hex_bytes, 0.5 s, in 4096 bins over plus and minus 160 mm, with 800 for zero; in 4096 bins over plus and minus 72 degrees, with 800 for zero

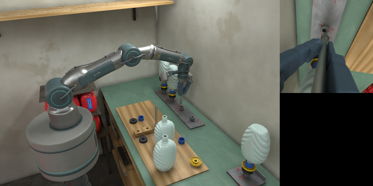R 243 716 1255, -5 99 11, -96 -2 -28, 13. Base. Camera 867, -2 49 87, 100 5 0

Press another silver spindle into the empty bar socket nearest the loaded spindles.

7E97CC83C8038057FCFEB800800800
